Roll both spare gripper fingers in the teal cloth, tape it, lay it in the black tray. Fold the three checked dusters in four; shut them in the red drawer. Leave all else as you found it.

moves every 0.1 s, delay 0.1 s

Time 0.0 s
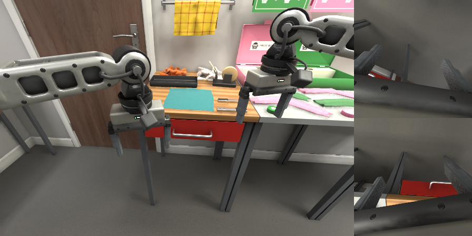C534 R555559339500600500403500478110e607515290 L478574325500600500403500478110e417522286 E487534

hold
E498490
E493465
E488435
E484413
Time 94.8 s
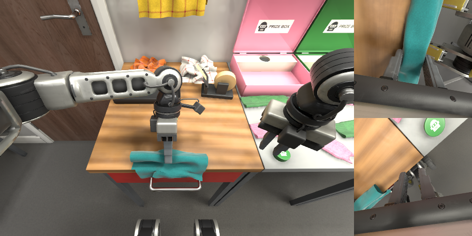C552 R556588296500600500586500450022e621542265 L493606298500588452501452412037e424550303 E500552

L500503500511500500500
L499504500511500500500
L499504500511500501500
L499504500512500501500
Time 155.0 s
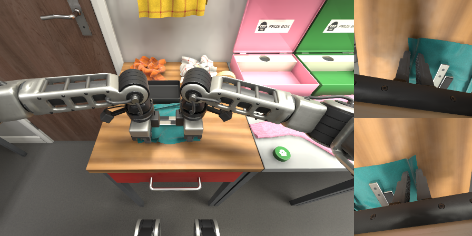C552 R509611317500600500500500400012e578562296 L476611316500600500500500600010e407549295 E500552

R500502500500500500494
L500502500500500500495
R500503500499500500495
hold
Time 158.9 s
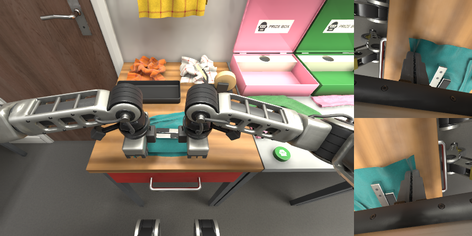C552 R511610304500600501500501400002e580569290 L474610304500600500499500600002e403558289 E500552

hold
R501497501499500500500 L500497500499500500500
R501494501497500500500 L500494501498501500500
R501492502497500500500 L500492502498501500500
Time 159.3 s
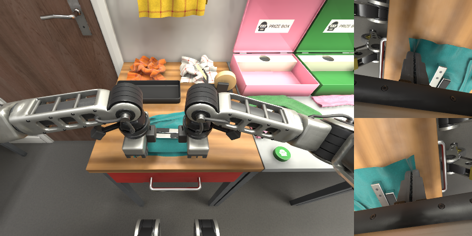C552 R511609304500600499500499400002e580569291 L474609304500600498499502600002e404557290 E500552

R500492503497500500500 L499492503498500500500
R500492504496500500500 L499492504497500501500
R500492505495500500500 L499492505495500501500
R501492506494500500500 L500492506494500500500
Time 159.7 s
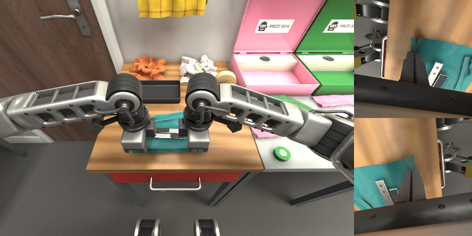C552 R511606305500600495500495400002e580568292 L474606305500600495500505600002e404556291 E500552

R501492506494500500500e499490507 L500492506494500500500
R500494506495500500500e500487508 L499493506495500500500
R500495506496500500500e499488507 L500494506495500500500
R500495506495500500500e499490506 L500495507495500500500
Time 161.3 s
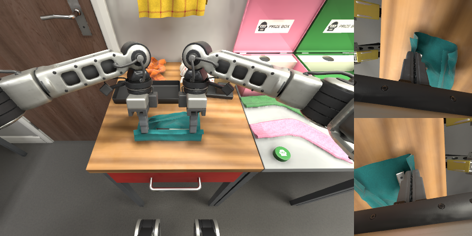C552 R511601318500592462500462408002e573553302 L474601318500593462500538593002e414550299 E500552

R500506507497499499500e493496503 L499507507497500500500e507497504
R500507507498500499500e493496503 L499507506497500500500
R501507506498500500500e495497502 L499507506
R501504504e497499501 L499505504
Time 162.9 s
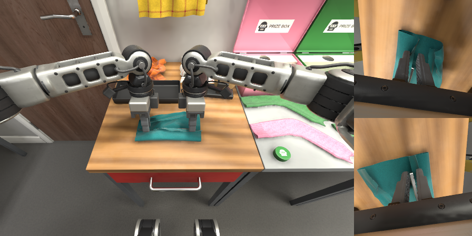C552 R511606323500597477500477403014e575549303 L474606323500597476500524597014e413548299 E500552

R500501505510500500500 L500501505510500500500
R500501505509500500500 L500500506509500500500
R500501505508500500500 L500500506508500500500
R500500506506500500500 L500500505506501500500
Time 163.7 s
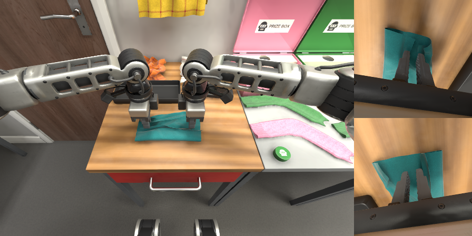C552 R511606328500600499500499400014e578548302 L474606328500600499500501600014e409547297 E500552

R500489506 L500489506
R500486506 L500487506
R500486505 L501486505
R500491503 L500491503
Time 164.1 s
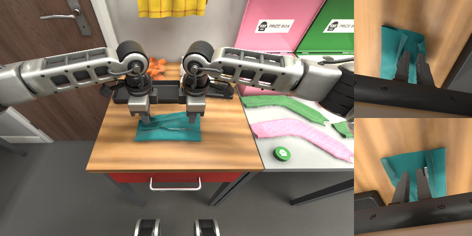C552 R511602330500600500500500400014e578546303 L474602330500600499500501600014e410545298 E500552

R500497501
hold
hold
R496499492500500500486 L503498493500500500486
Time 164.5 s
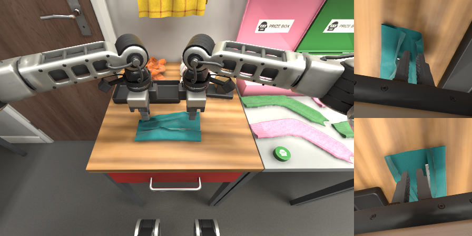C552 R511599331500600500500500400014e577544303 L474599331500600499500501600014e410544299 E500552

R492497484 L505497485501500500500
R490497481 L505497481
R491498481 L504499481
R494500481 L503501481
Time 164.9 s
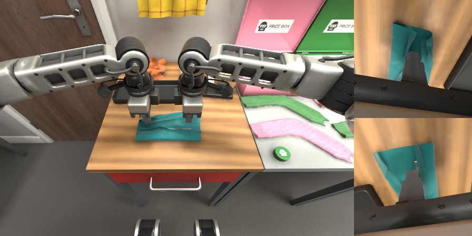C552 R507598324500600500500500400000e576545303 L476598324500600500500500600000e409544298 E500552

R497503482 L501503481
R500506483 L500505483
R500508485e503514495 L500507485
R500509489e502517494 L501509489
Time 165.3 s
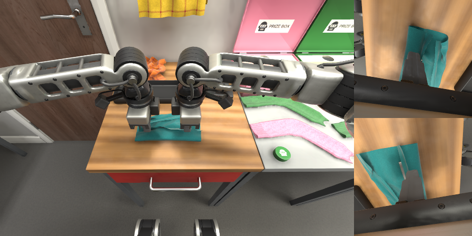C552 R507600317500600500500500400000e577546303 L476600317500600500500500600000e407546297 E500552

R500511493e501516494 L500512493
R500512498 L500512497
R500511501 L500511501
R500508504 L500508504
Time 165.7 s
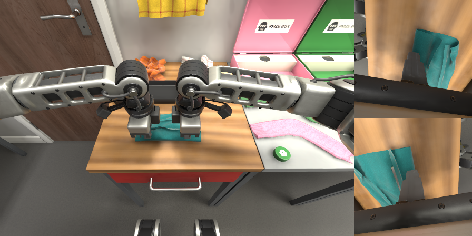C552 R507605315500600500500500400000e577553300 L476605315500600500500500600000e407548296 E500552

R500505506 L500505506
R500502508 L500502509
R500501509 L500501510
R500500510 L500500510
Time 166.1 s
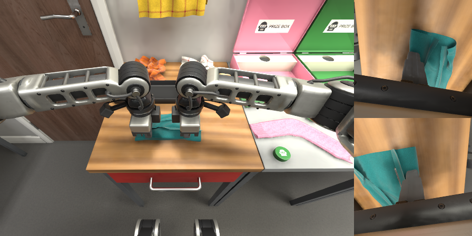C552 R507607318500600500500500400000e577554300 L476607318499600500500500600000e408549296 E500552

R500501510 L500501509
R500501509 L500501509
R500501508 L500501508
R500501508 L500501508
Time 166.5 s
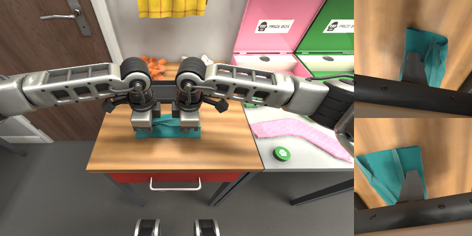C552 R507607321500600500500500400000e576553301 L476607322500600500500500600000e409549297 E500552

R500501508 L500501508
R500500508 L500500508
R500498507 L500497507
R499493506 L501493506
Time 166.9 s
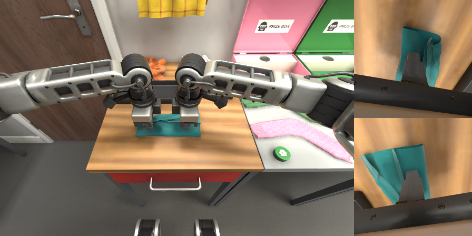C552 R507607325500600500500500400000e575553301 L476607325500600500500500600000e410548297 E500552

R499487504 L500488505
R500484504 L500485504
R501485503 L500485503
R500491502 L500490502
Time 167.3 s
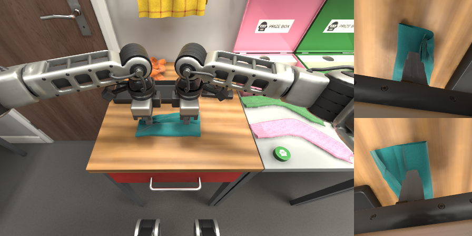C552 R507601327500600500500500400000e574550302 L476601327500600500500500600000e410546298 E500552

hold
hold
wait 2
R502501509 L503502507e504497503
R503503517 L505504515
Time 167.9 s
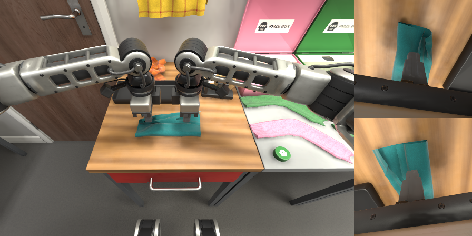C552 R507600327500600500500500400000e574549303 L476600327500600500500500600000e410545299 E500552

R504504520501500501500 L507504517500500499500
R503505518 L506505515
R503506512 L503506510
R502508507 L502508506
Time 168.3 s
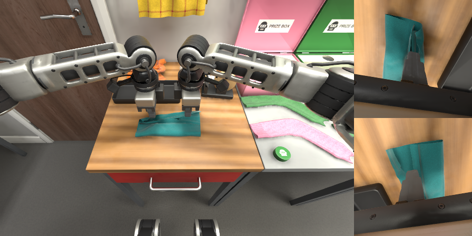C552 R508601335500600501500501400000e573549303 L479601333500600500500500600000e414545301 E500552

R501509503 L501509503
R501509501 L500509501
R501509500 L500509500
R501509501 L500509500
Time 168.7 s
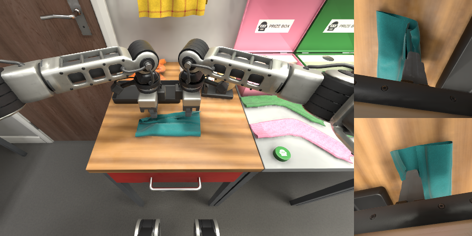C552 R509605337499600501500501400000e573550303 L479605335500600500500500600000e416546301 E500552

R501509501 L500509501
R501508501 L500508501
R501505503 L500505503
R500502505 L500502505
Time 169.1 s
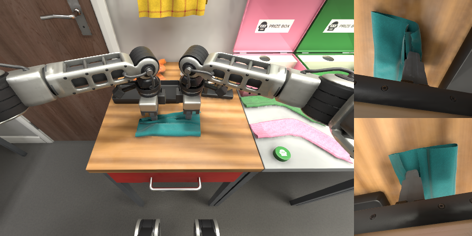C552 R509609337500600501500501400000e573552302 L479609335500600500500500600000e416548300 E500552

R500501506 L500501506
R500500506 L500501507
R500500506 L499500508
R500500506 L499500507
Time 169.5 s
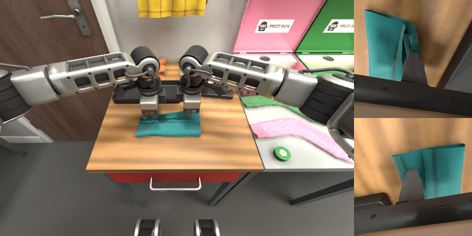C552 R509609339500600501500501400000e572552303 L479609338500600500500500600000e417548301 E500552

R500500506 L500500507
R500500506 L500501507
R500501507 L500501507
R499501507 L499500507
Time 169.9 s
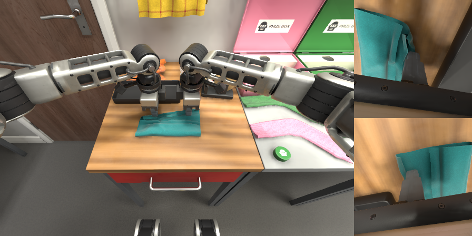C552 R509609342500600501500501400000e571551303 L479610341500600500500500600000e419548301 E500552

R500500506 L499500507
R500500506 L499500508
R500500507 L499500508
R500500507 L499500507
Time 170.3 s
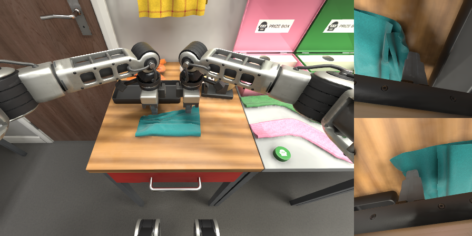C552 R509609345499600501500501400000e569551304 L479610344500600500500500600000e420548302 E500552

R500500507 L499500507
R500500507 L499500508
R500500507 L499500508
R500500507 L499500507
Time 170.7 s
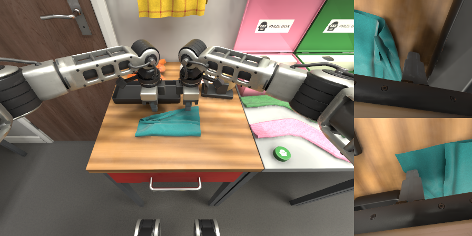C552 R509609348499600501500501400000e567550304 L478610347500600500500500600000e422547303 E500552

R500499506 L499499506
R500497505 L499497506
R500493504 L499494504
R500490502 L498490501
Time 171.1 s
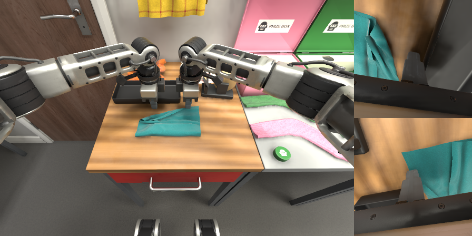C552 R509609350499600501500501400000e565550305 L478609350500600500500500600000e423547303 E500552

R500488500 L498488500
R500487499 L498487499
R500486499 L498486499
R500487499 L497487500
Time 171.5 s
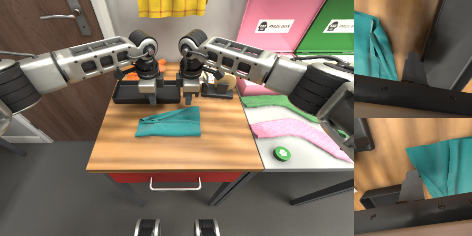C552 R509604351499600501500501400000e566547305 L477604350500600500500500600000e422545304 E500552

R500493499 L498492500
R500498500
hold
hold
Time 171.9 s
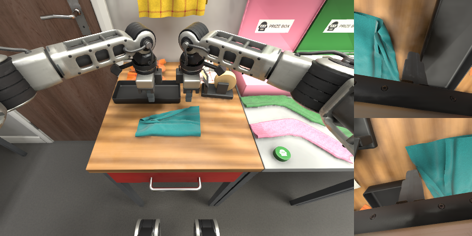C552 R509600351500600501500501400000e566546306 L476601350500600500500500600000e421543304 E500552

R508499497 L507500493500501500500
R517497495 L515499487500503500500
R522496494499500500500 L518498484500504500500
R521497495 L517498485500504500500
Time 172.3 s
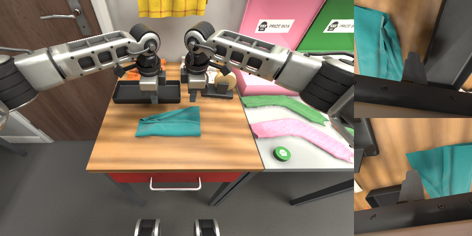C552 R514600349500600501500501400000e570546305 L480600347500600500503500600000e422543304 E500552

R519497495 L517500485499504501500
R518497495499500499500 L518501486499504501500
R515498495 L518503486500505500500
R512499496 L517505487500505499500
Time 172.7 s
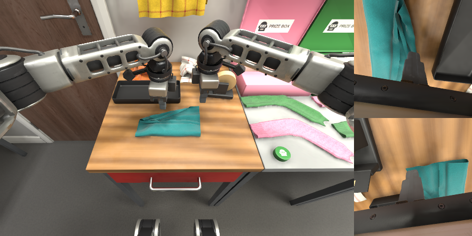C552 R522598347500600500500500400000e578545303 L488600341500600500509500600000e425544305 E500552

R511500497 L516507489500505500500
R509500498 L515508491500506500500
R505500499 L510509493
R502500499 L505510496
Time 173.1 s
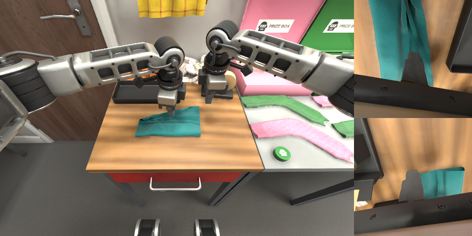C552 R526598346500600499500499400000e582545301 L494603336500600500517500599000e429546305 E500552

L502510499
L501510500
L500510500
L500510500
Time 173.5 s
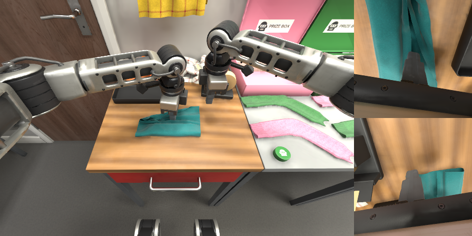C552 R527598346500600499500499400000e583545301 L495608335500600500517500599000e430548305 E500552

L500506500
hold
hold
L495500501
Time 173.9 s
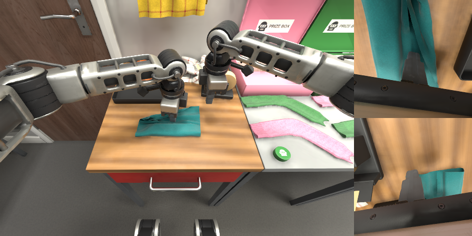C552 R527598346500600499500499400000e583545301 L495610335500600500517500599000e430549304 E500552

L491500503
L490500504
L491500503
L491500503
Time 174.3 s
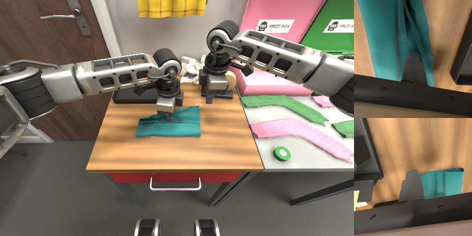C552 R527598346500600499500499400000e583545301 L491610337500600500517500599000e427549304 E500552

L491500503
L490500503
L490500504
L491500504
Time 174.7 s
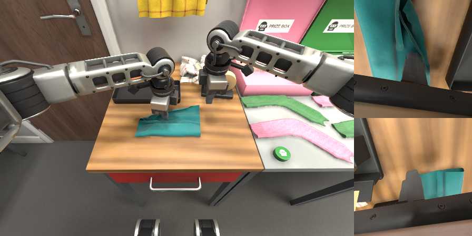C552 R527598346500600499500499400000e583545301 L488610338500600500517500599000e425549303 E500552

L491500503
L491500503
L492500504
L492500505
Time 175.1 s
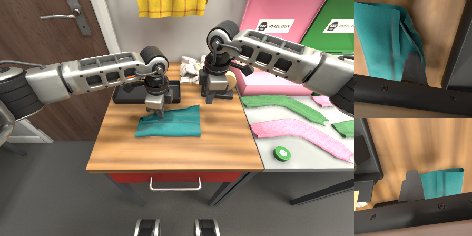C552 R527598346500600499500499400000e583545301 L484610339500600500517500599000e422548303 E500552

L492500505
L492500504
L493499504
L493499505
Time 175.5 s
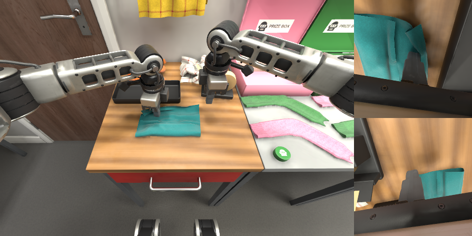C552 R527598346500600499500499400000e583545301 L480610341500600500517500599000e420548302 E500552

L492500505
L492501504
L492500504
L493500505
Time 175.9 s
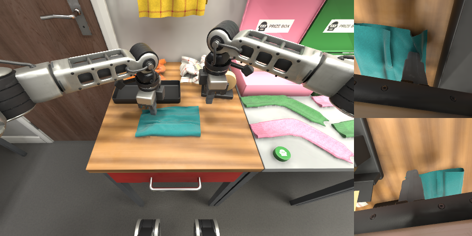C552 R527598346500600499500499400000e583545301 L477610343500600500517500599000e419548302 E500552

L493500505
L493500505
L492500505
L492500505
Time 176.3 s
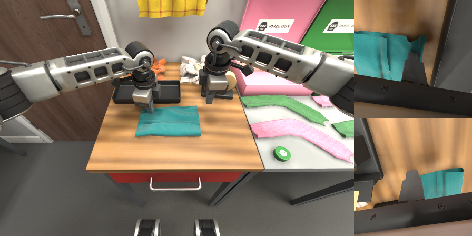C552 R527598346500600499500499400000e583545301 L474610345500600500517500599000e417547301 E500552

L492500506
L492500506
L492500505
L493500505
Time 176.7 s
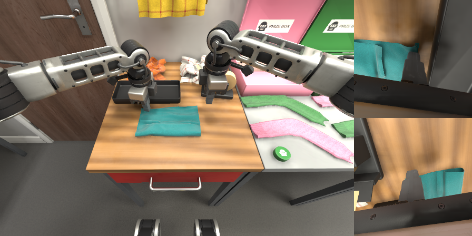C552 R527598346500600499500499400000e583545301 L470610348500600500517500599000e416547301 E500552

L493500505
L493499505
L493497505
L495493503
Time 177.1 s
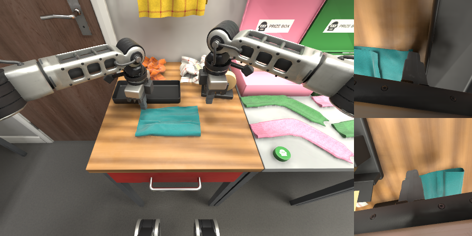C552 R527598346500600499500499400000e583545301 L467610350500600500517500599000e415547301 E500552

L496490501
L497488501
L497487501
L497486500
